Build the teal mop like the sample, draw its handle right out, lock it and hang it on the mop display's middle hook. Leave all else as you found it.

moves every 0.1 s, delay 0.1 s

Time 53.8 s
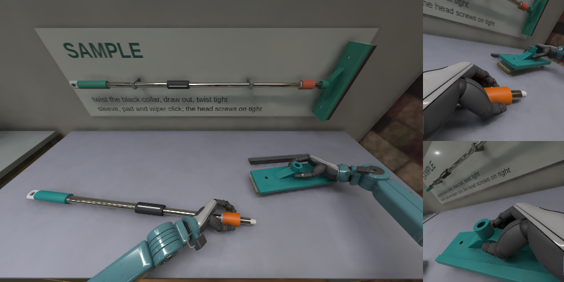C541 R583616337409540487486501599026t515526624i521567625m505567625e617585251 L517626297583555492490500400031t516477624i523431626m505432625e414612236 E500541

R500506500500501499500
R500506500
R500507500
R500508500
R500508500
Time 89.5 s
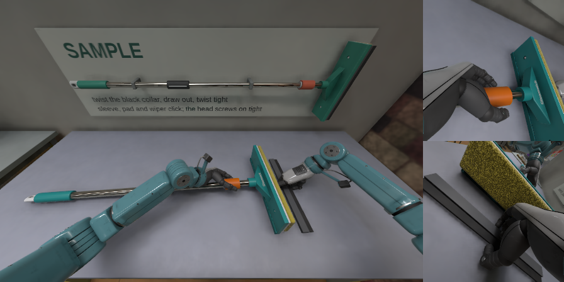C541 R577634327500600500400500497025t516519607i517575607m506543570e614580263 L520620326587542474502445417055t515488624i521419626m504419625e421600273 E500541

Rt500500499i499500500m500500497
Rt500499500i499501500
R500500500m500501500
R500497500t500499500m500500502 L497497501
R500492500t500499501i500502501 L493493502
R501485500500501501500t501496507i499504507m500500502 L486487504
R501481500498503501500t501489514i499512515m500500503 L481483505t500497500i500503500m500503500
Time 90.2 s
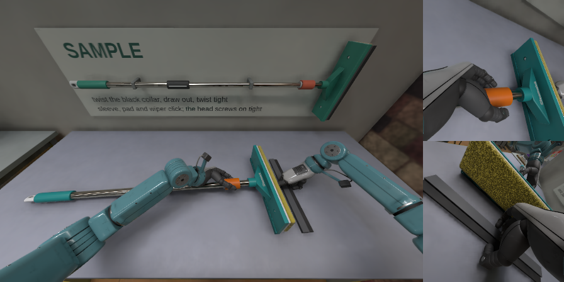C541 R577633327500600500400500497026t516518607i516576607m506543570e615580263 L519618326587542474502445417054t515488624i521419626m504419625e420599273 E500541

R502484501496507503500t501483515i499513515m500500504 L475481505501501502500t500495500i500505500m500505500
R503490502494511506500t501486510i500512509 L469483504502501504500t500498500i500501500m500501500
R505494501493514507500t499492504i500506504 L463486502504503507500t501485498i500509498m500504499
R505496501492515507500t499497501 L458489500505504510500t500499500i500502500m500502500
R505497501492515507500 L453492498506505512500t500491499i500508499m500505499
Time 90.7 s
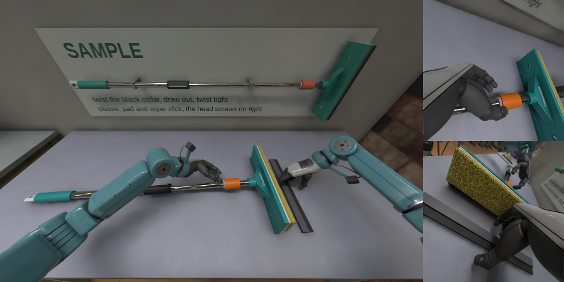C541 R578626327491599492401492515054t517500624i515594625m506543574e617578261 L502610328583549474504449414039t516478623i521426625m504423625e406592274 E500541

R505497501492515508500t498499500 L449494498507505514500t499505501i500497501m500500501e464477494
R505497501492515508500t499500500 L448494497508505515500e464475492
R505498501492515507500 L449495496508506515500
R505498501492515507500 L449495497508506515500i500499500
R505498500492515507500 L449495497508505515500
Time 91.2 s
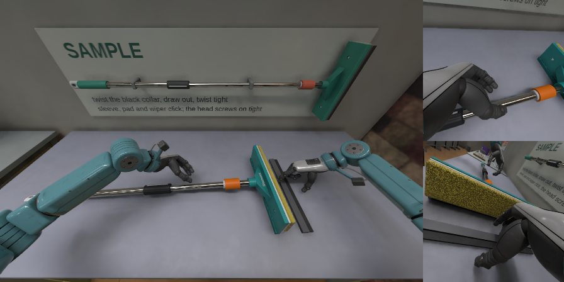C541 R580624327474595482411483543054t515500624i515594626m506543574e618579258 L475607327565572476507463407043t515482624i521424626m504424626e388580269 E500541

R505498500493515507500 L449495496508505515500
R506499500492515507500 L449496496507506515500
R505499501492515508500 L449496496507506516500
R505500501492516508500 L449496496507505515500
R505502500492516507500e506498488 L451496496508505514500
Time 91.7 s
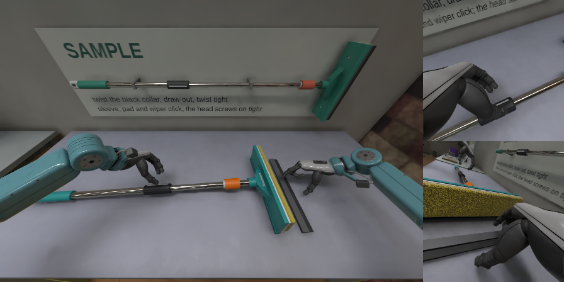C541 R582623327455587479429480568054t515500624i515594626m506543574e620580252 L447605325540590483506479402043t515482624i521424626m504424626e375567258 E500541

R505502499492515507500 L456496496507505513500
R505503499492515507500 L467497498505503510500
R505504500492515508500 L479499499503502507500
R505504500493515508500 L490500500
R505504500493515507500 L497500500
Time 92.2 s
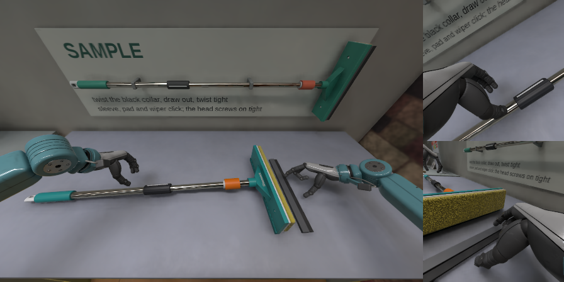C541 R584624327438576481454484587054t515500624i515594626m506543574e622580246 L428604325523597490503489401043t515482624i521424626m504424626e369559250 E500541

R505504499492515507500
R505504499492515507500
R505504499492515508500
R504504500492515508500
R503505500493514507500
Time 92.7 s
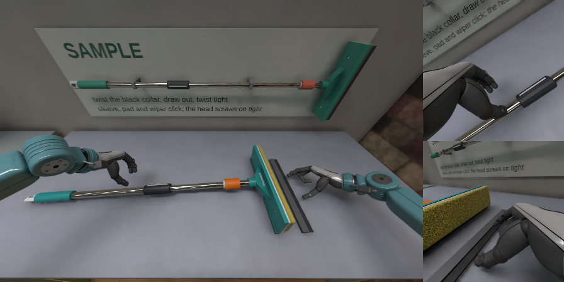C541 R586626327425565490481493598054t515500624i515594626m506543574e624580239 L428604325523597490503489401043t515482624i521424626m504424626e369559250 E500541

R503506499494512505500
R503508499496508503500
R501510500498504502500
R500509500
R500506500
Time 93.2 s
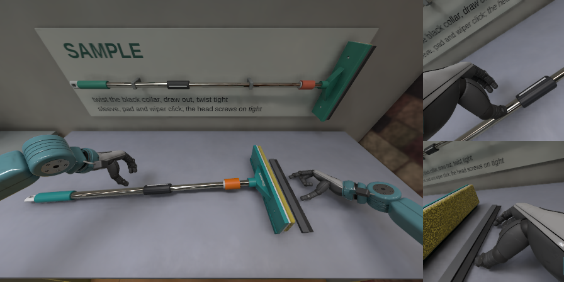C541 R587629327419559498497500600054t515500624i515594626m506543574e624581237 L428604325523597490503489401043t515482624i521424626m504424626e369559250 E500541

R500503500
hold
hold
Rt499500500 L501504499
Ri500501499 L502509497
Rt498500500 L504517495500499500500
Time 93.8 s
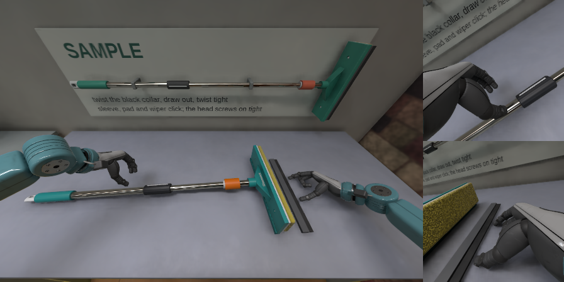C541 R587630327419559498497500600054t516499624i515594626m506543574e623582237 L428606324522597490503489401043t515482624i521424626m504424626e369559250 E500541

L506524494t500497500i500503500m500504500
R500501500 L507526495500499500500t501494499i500504499m500503499
Rt498499500 L507525496t502481496i500513497m500507498
L505522497t500497500i500503500m500502500
Rt497499500i500499501 L504519498t500488498i500508499m500505499
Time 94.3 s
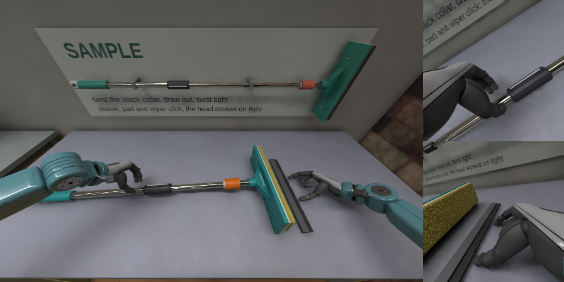C541 R587630327419559497497500600055t516500625i515595625m506543574e623582237 L431617322523597490504489401025t516471623i521433624m504429624e370565249 E500541

L503513499t499509502i500495502m500498501
L502508499i500495501
Rt497499499 L501504500t499510502i500494501
Rt498505500i500495500 Lt500504500
Rt499513501i500486501m500500497 L500500500t500501500
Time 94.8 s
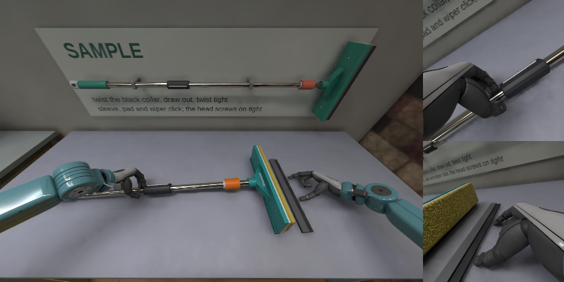C541 R587630327419559497497500600055t516499625i515594626m506543574e623582237 L432623321523597490504489401035t515478625i521428626m504428625e371567249 E500541

Rt500521500i501480500 L500500500
Rt499512500i500489500m500500497
Rt499500500i500502500m500500497 Lt500494500i500506500m500505500
Rt498492500i499509500m500500497
Rt498491500i499510500m500500497 Lt500494500i500506500m500505500
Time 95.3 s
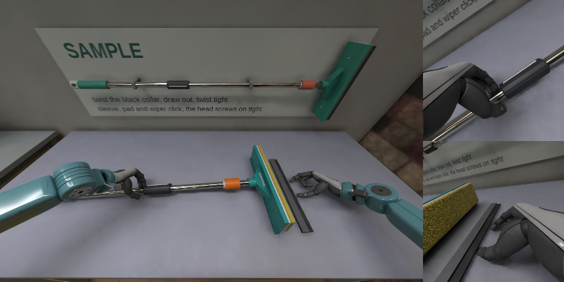C541 R587630327419559498497500600034t517513625i516580626m506544570e623582237 L432623321523597490504489401031t515476625i521431626m504430625e371567249 E500541

Rt498492500i499507500m500500497 Lt500495500i500506500m500505500
Rt498494500i499505500m500500499 Lt500495500i500501500m500505500
Rt498495499i499504499m500500501 Lt500496500m500506500
Ri500503499m500500502 Lt500494498i500506498m500502499
Rt499497499i500503499m500500502 Lt501488496i500512497m500504498
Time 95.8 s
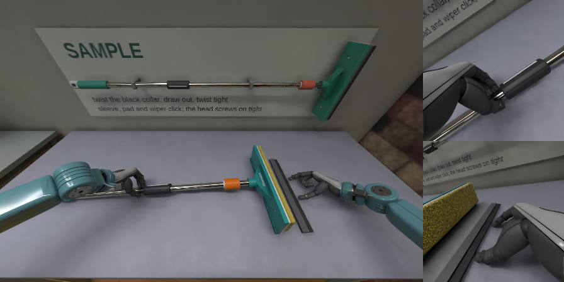C541 R587630327419559498497500600047t517504625i515589626m506544568e623582237 L432623321523597490504489401022t515471625i521434626m504435626e371567249 E500541

Rm500500502 Lt502482494i499515496m500506497
Rm500500502 Li499513496
Rt498498500m500500502 Lt502482495i499514496
Ri499501500
Rm500500501
hold
Rm500500501
R499501500i500501500
R495501500499499500500 L501497500500500501500
R489501500499498500500 L501494500500500502500
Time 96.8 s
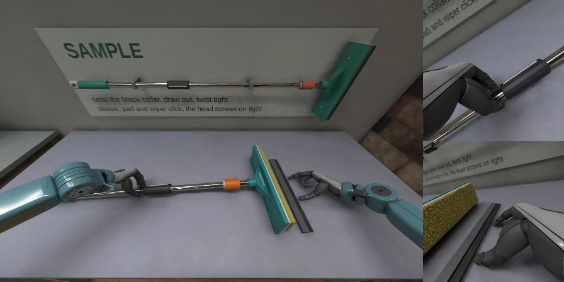C541 R587630327419559497497500600051t516502625i515592626m506543572e623582237 L432623321523597490504489401019t515470624i521436626m504436625e371567249 E500541

R485501501 L503488501500500503500
R483501501e501499501 L504482501500500504500
R483501501 L505479500500500504500e501495510
R483501502 L504477500500500505500
R483501502 L504476501499500505500
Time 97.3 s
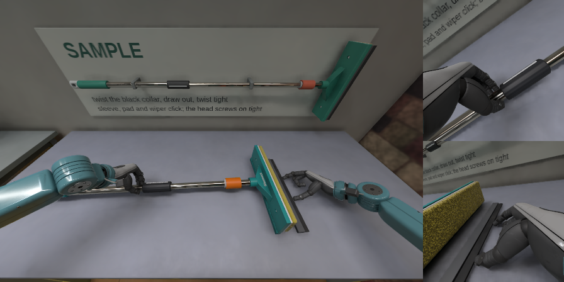C541 R580630328419559496495500600053t516501624i516593626m506543572e623581238 L434615321517598490505490401019t515471624i521436626m504436625e372565253 E500541

R484501501 L504477501499500505500
R488501501 L504479501500500505500
R492501500 L504481500500500504500
L503486500499500503500
R498501500 L501491500499500502500
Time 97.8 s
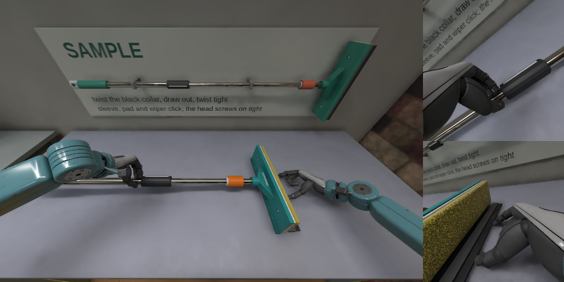C541 R574630328419559496495500600053t516501624i516593626m506543572e622582238 L435605321508599490506490401019t515471624i521436626m504436625e374565259 E500541

L500495500
hold
hold
hold
R498501500
R496501499
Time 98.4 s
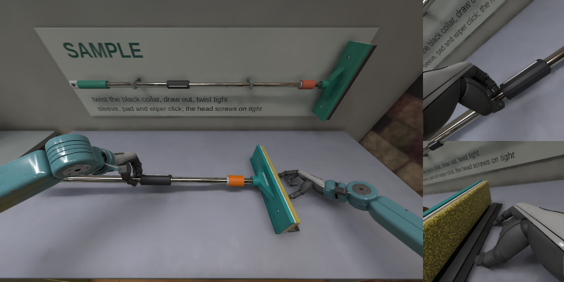C541 R574630328419559496495500600053t516501624i516593626m506543572e622582238 L436603321507599489506489401019t515471624i521436626m504436625e375565259 E500541

R493501499
R491501499
R489501500
R488500500
R489500499
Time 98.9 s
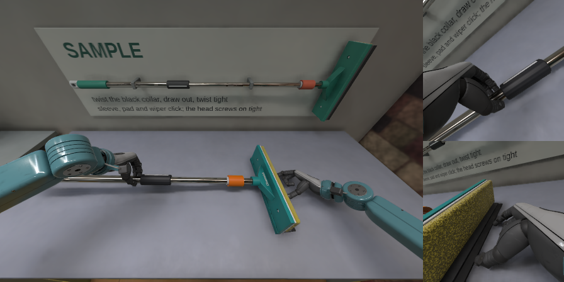C541 R570630328419559496495500600053t516501624i516593626m506543572e622582239 L436603321507599489506489401019t515471624i521436626m504436625e375565259 E500541

R490500499
R493501500
R495500500
R498499500
R500497499
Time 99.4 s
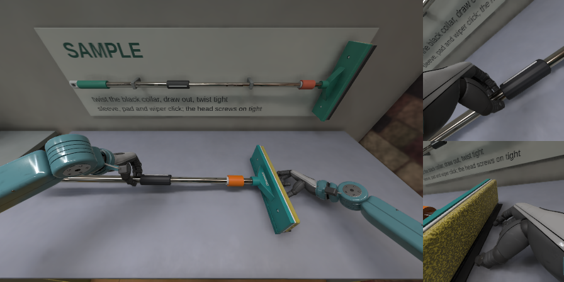C541 R566630328419559496495500600053t515501624i515593626m506543572e622583239 L435603321507599489506489401019t515471624i521436626m504436625e375565259 E500541

R500495500
R499495500t500499500i500501500m500500502
R497498500i500502500
R497501499m500500502
R497503499t500499500
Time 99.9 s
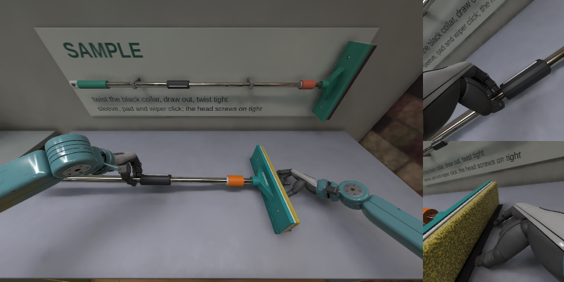C541 R566628328419559496495500600054t515500624i514594625m506543574e623582239 L435603321507599489506489401019t515471624i521436626m504436625e375565259 E500541

R497505500
R498506500
R499506499i501500500
R497504499
R495501499
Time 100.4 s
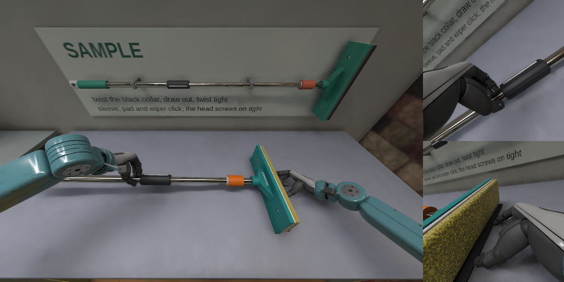C541 R565630328419559496495500600056t516499624i516595626m506543574e622583239 L435603321507599489506489401019t515471624i521436626m504436625e375565259 E500541

R494501499
R494501499i499499500
R494501499
R495501499t499501500
R496501499
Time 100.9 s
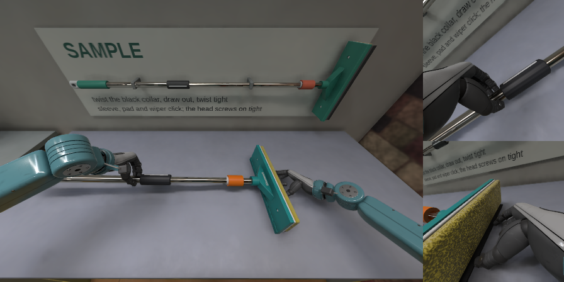C541 R563629328419559496495500600056t515498624i515595625m506543574e622583239 L435603321507599489506489401019t515471624i521436626m504436625e375565259 E500541

R496501499i500499500
R497502499t500502500
R498504499
Rt501502500
R498504499
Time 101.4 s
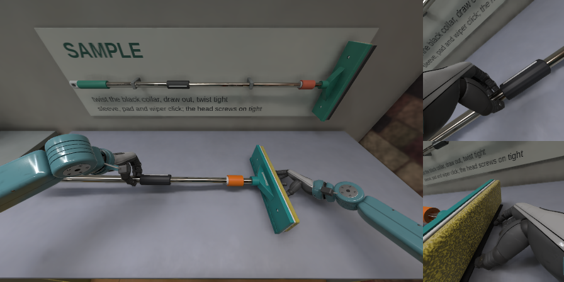C541 R563629328419559496495500600056t515498624i515595625m506543574e622583239 L435603321507599489506489401019t515471624i521436626m504436625e375565259 E500541

hold
Rt500503501
hold
R497503499 L501500501t504468486i499522491m501511495
R496503499 L502501501t508452471i499534482m501518491
R494503499i500498500 L504502500t509447464i499538478m501520490
R491504498t500504500 L506504500500501499500t510447464i499539478m501521490
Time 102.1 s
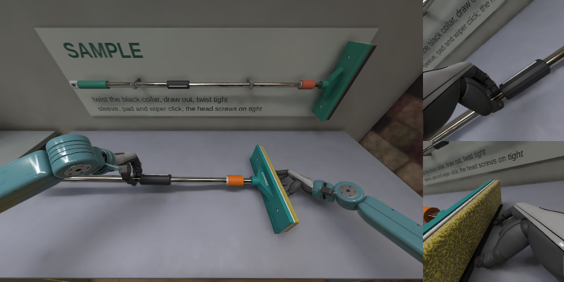C541 R563629328419559496495500600056t515498624i515594625m506543574e622583239 L435604322507599490507489401017t514469624i520437626m503436625e375566260 E500541

R489504498 L508506500500501498500
R486504497i501499501 L510508500500501497500
R484506497 L512508500500501497500m503521489
R482507497t502506501 L514508500500502497500
R481508496t504507502i503500501 L515507500500502496500
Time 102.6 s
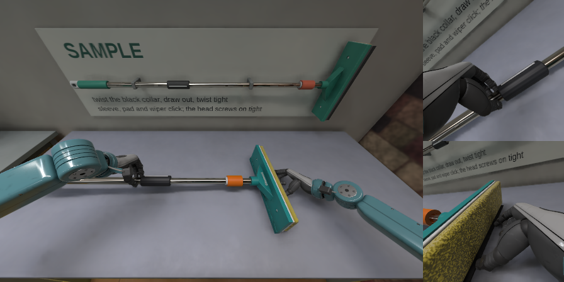C541 R562628329420560497496499600057t511497623i513594625m506543574e622582240 L436607322508599491508490401017t509469624i521437626m502436625e375567259 E500541

R481509496t506508502 L515506501
Rt508509502i504500501
R482511495t510510502 L515502500
Rt511510502i505499500
Rt512511502
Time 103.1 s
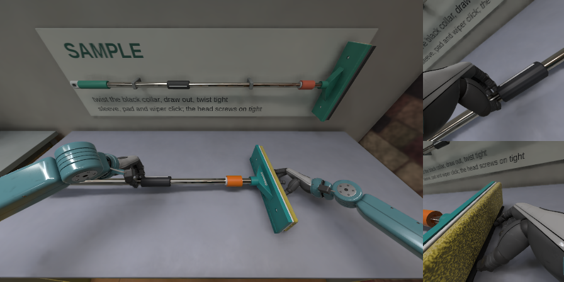C541 R562628329420560497496499600058t509496623i513594625m506543574e623582241 L436608322509599491509490401017t508469623i520437625m502436625e375568259 E500541

Rt513511502i505499500
Rt514512502i505499501
R485510496t514513502 L514501500
R488509496t515513501i505498501 L512501500499503498500
R495506498499500502500t515513501i505498501 L509501500499502498500
R503503500499500501500t515513501i504497501e501498500 L505501500500502499500
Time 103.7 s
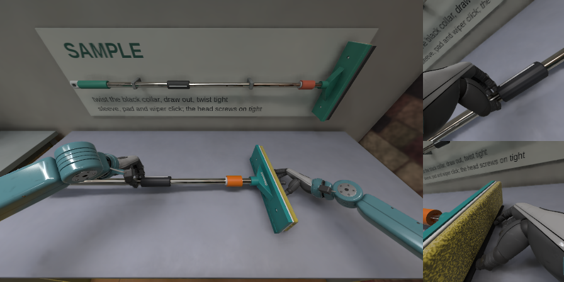C541 R562628329420560496495500600056t514499624i516596625m506543574e623582240 L436608322509599490509490401017t508469623i520437625m502436625e375568259 E500541

R509498501500500498500 L502504502500502499500
R512490502500501495500t507509501i501495501 L499507504500501498500
R509489502500501496500t505504500i498498500 L497506504
Rt499498500i496501500
Rt492492499i496502499 L499500500
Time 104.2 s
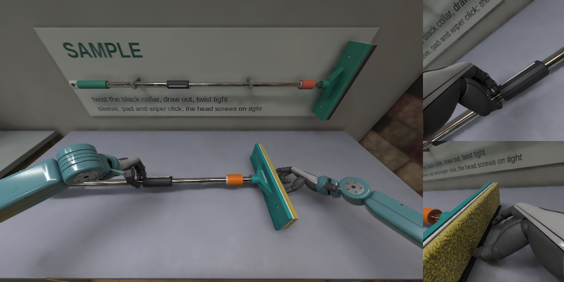C541 R567626329423564496495500600044t525510625i518592626m506543574e625577240 L436611323512599490508489401017t511469624i522437626m503436625e375568257 E500541

R501500500t491491499
R500500500t493493499 Lt512447464
R501500500 L500498500
R502500500
R506500500
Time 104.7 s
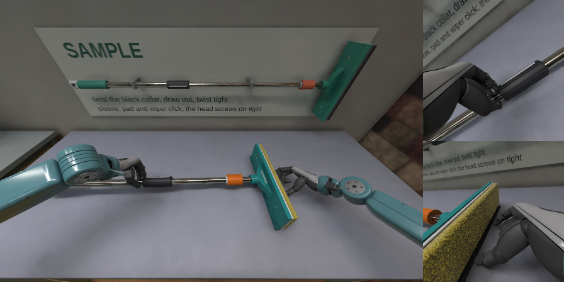C541 R567626329423564496495500600054t515500624i515594625m506543574e625577240 L436611323512599491508490401017t510469624i522437626m503436625e375568257 E500541

R509500500 L500500500
R511498500500500499500 L499503503500501499500
R511495501500500497500 L498509507500502498500
R509489501499499494500 L497514511500503496500
R507482501498499490500 L496518513500504495500t512448466i498538479m502520490
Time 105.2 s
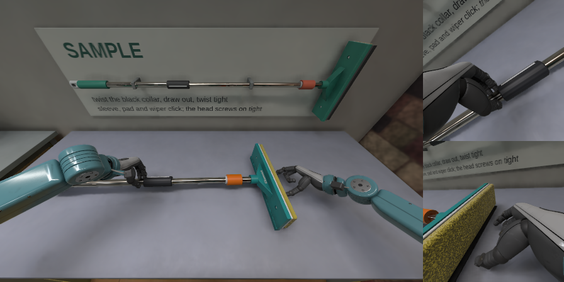C541 R571625329424565496496501600054t515500624i515594625m506543574e626576240 L435613325513599491507490401017t510469624i522437626m503436625e375568257 E500541

R504475500497499486500 L496519513500504495500t505472489i499520493m501510496
R502470500497499484500 L497517511500503496500t501500500i501500500m500501500
R502468500497499483500 L498511508500502498500t500501500i500499500m500499500
R502467500497499483500 L499504504501501499500t500501500i499498500m500498500
R502467500497499483500 Lt500500499i500498499m500498499
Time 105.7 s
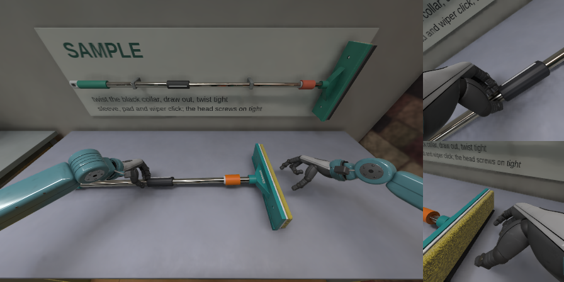C541 R574611329445583491494507600054t515500624i515594625m506543574e631560244 L434622331520597489501489401022t510472624i522435626m503435626e376571256 E500541

R501468501497499482500 L500501500t500501499i500497499m500497499
R501469501497499483500 Lt502508500i500491500m500492500
R501471501497499484500 Lt504514500i500487500m501488500
R501477500497499487500 Lt504511500i500491500
R500484500498499491500 Lt503505500m501496500
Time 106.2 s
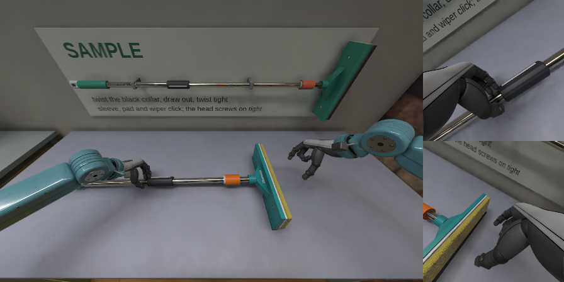C541 R576595329472595485496514599054t515500624i515594625m506543574e629559252 L434622331521597490501490401043t513482624i522424625m503424625e376571256 E500541

R500492500499499495500 Li499500500
R500497500 Lt501499501
hold
hold
hold
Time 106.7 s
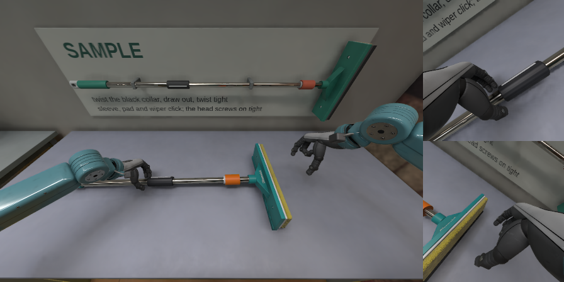C541 R576592329479596484496516599054t515500624i515594625m506543574e628559254 L434622331521597490501490401047t515484625i521423625m504422625e376571256 E500541

hold
Rt500499500i500501500m500500501
Rt500496500i502504500m499501513
Rt500492500i504508500m498512534
Rt500490499i505509499m498542546
Rt500492499i504507499m499555534
Rm500548515
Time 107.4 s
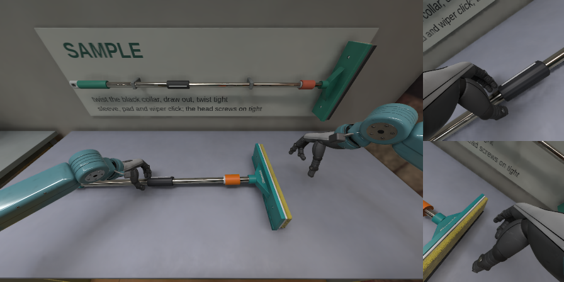C541 R576592329479596484496516599088t515489623i520605624m504580623e628559254 L434622331520597490501490401046t515484625i521423625m504422625e376571256 E500541

Rm500527502
hold
hold
R495501500500500499500t500506502i500498501m500498500 L500498500
R488502500499500497500t500512501i500493501m500492500 L499495500
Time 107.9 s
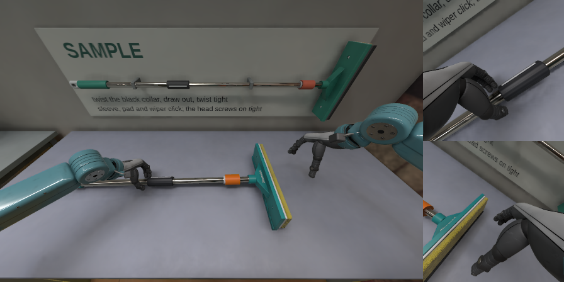C541 R576592329479596484496516599096t515488623i521606624m504606625e628559254 L434622331520597490501490401046t515484625i521423625m504422625e376571256 E500541

R477503500499500495500t500515501i500488501m500488500 L498491501
R468504501499500493500t500511500i500488500m500488500 L497488502
R463506501499499491500t500510500i500488500m500488500 L499486502499501500500
R461506501498499490500t500512500i500488500m500488500 L503487502497501500500
R460506501498499491500t500512500i500487500m500488500 L509491503495501500500
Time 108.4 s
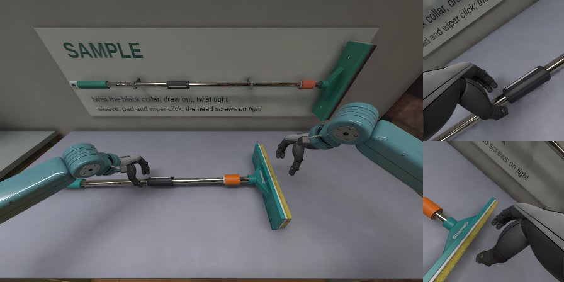C541 R560595329492598481498519598063t515509625i521586625m504587625e618566270 L434616332520597488500488401046t515484625i521423625m504422625e376569258 E500541

R459506501499500491500t500511500i500488500m500488500 L514494504494500499500
R460506500499500491500t500505500i500496500m500498500 L519496504493501499500
R460506500498499491500t502524494i500485497m500492498e463500532 L521498504492501499500
R460507501498499491500t500501500i500498500m500497500e463491531 L521499504492501499500
R460506501499499491500t501513497i500490498m500493499e463484530 L519499503492501500500
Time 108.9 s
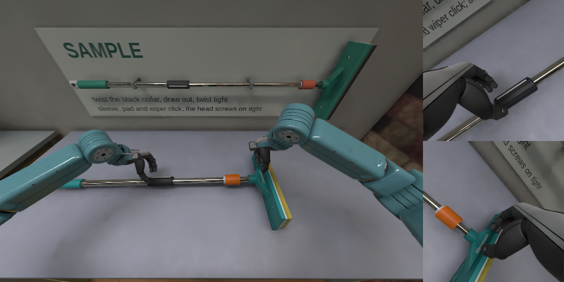C541 R539598330509597478500522597028t516529622i521569624m504574624e599567287 L443614333521594475498475403046t515484625i521423625m504422625e383573268 E500541

R461506500499499491500t499490502i500505501m500500501e464480527 L514499502494501500500
R465506500498499492500e465479523 L509499502
R473504500499500494500e472483516 L504500501499500499500
R483502500500500496500e482489510
R492501500
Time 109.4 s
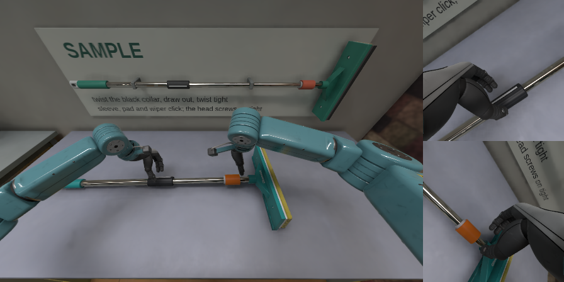C541 R524600330522595476502524597039t515520624i521574625m504574625e583558298 L448614334522593469497469405046t515484625i521423625m504422625e387574272 E500541

hold
L500499500
hold
hold
L501502500499500500500t500499500m500501500
L501505499
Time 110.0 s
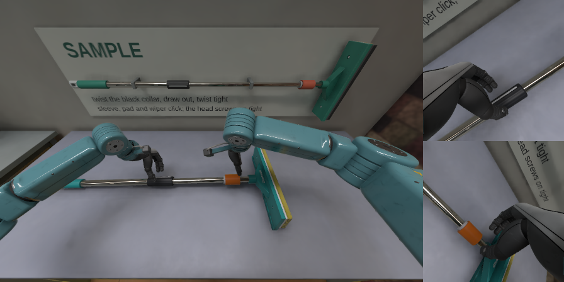C541 R523600330522595476502524597040t515520624i521574625m504574625e583557298 L448613333522593469497469405046t515484625i521423625m504422625e387574272 E500541

L502510497498500500500
L503514495498500500500
L504514495498500500500
L503513496498500500500t500497500i500503500m500503500
L502510497498500500500t500495500i500505500m500505500
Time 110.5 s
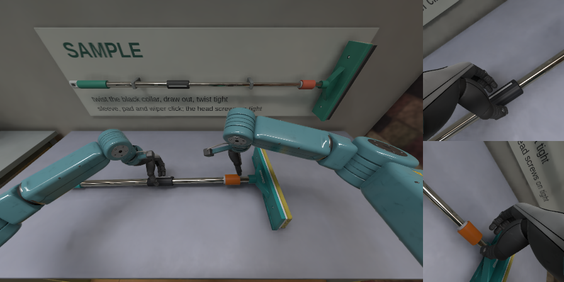C541 R523600330522595476502524597040t515520624i521574625m504574625e583557298 L449620331522591466497466406044t515483625i521423625m504424625e388576272 E500541

L501507498t500495500m500505500
Lt500495500i500505500m500505500
Lt500495500i500505500m500505500
Lt500495500i500505500m500506500
Lt500495498i500503499m500502499
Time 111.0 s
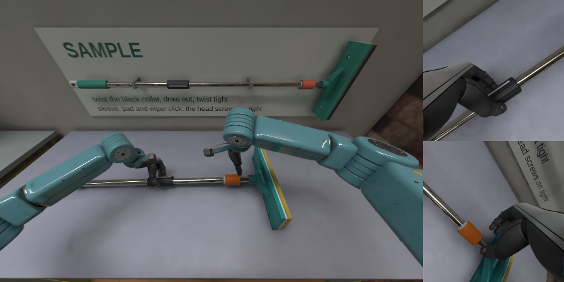C541 R523600330522595476502524597040t515520624i521574625m504574625e583557298 L450621331522591465497465406032t516477625i521429626m504430626e388577271 E500541

Lt501484496i500509498m500505498
Lt502474491i500516495m501508496
L500500500t502472491i500518495m501510497
Lt502472491i499518495m501511497
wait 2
Lm500510496
L500500500501500500500
L500500499504500500500
L500500498508499500500
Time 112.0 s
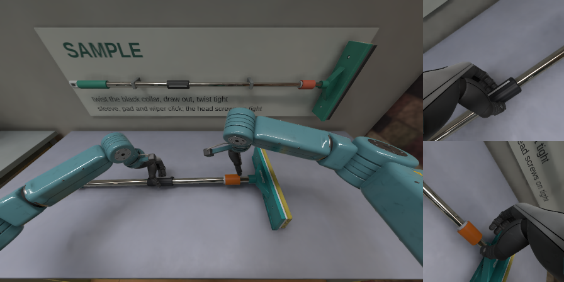C541 R523600330522595476502524597040t515520624i521574625m504574625e583557298 L450621331522591466497466406029t516475624i520431625m504431625e388577271 E500541

L500500498513499500500
L500500497517499500500
L500500496519499500500
L500500496520499500500e488500478
L500500496520499500500
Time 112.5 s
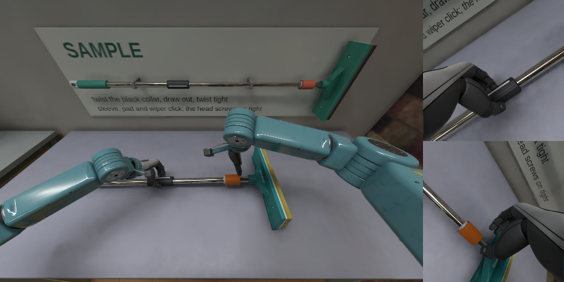C541 R523600330522595476502524597040t515520624i521574625m504574625e583558298 L450621330522597492499492400029t515475624i520431625m504431625e383578263 E500541

L500501497520499500500
L500501497520499500500
L500501497520499500500
R500500500 L500499497520499500500
L500499497520499500500
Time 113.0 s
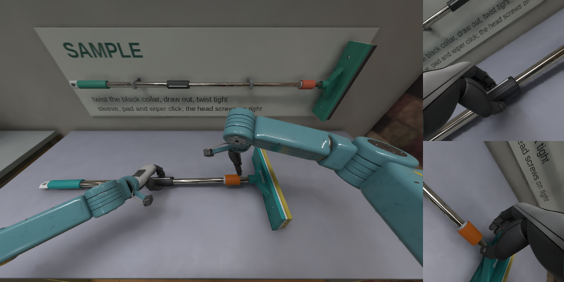C541 R523600330522595476502524597040t515520624i521574625m504574625e583558298 L450622330522594526501526404028t516474624i520430625m504431625e379581251 E500541

L500499497521499500500i500519494
L500499497521499500500
L500499497521499501500e507516476
L501499497517499501500
Lt503474491i499518495m500508498
